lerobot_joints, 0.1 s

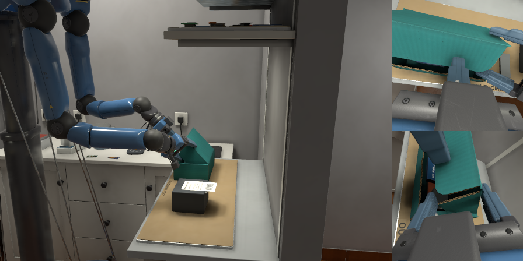R joints 1 1 86 62 -57 -126, 554 -62 135, 53 73 -43, 72 -12 69, 76. L joints -31 -2 103 -16 -59 23, 527 6 152, 69 -14 -71, -19 -98 0, 0. Torso joints 845. Base. Camera 523 -1387 562, 5 97 -25, 100 -6 0
{"right_j1.pos": 1.5, "right_j2.pos": 0.7, "right_j3.pos": 85.8, "right_j4.pos": 61.9, "right_j5.pos": -57.5, "right_j6.pos": -126.5, "right_grip.pos": 81, "left_j1.pos": -31.3, "left_j2.pos": -2.0, "left_j3.pos": 103.1, "left_j4.pos": -16.4, "left_j5.pos": -58.8, "left_j6.pos": 23.4, "left_grip.pos": 0, "t1.pos": 845.0, "forward.pos": 0.0, "left.pos": 0.0, "turn_left.pos": 0.0}

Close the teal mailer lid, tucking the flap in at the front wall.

{"right_j1.pos": 2.3, "right_j2.pos": 3.1, "right_j3.pos": 86.2, "right_j4.pos": 56.4, "right_j5.pos": -65.1, "right_j6.pos": -122.4, "right_grip.pos": 81, "left_j1.pos": -31.4, "left_j2.pos": -2.1, "left_j3.pos": 102.6, "left_j4.pos": -16.5, "left_j5.pos": -58.6, "left_j6.pos": 23.7, "left_grip.pos": 0, "t1.pos": 844.9, "forward.pos": 0.0, "left.pos": -0.1, "turn_left.pos": 0.0}
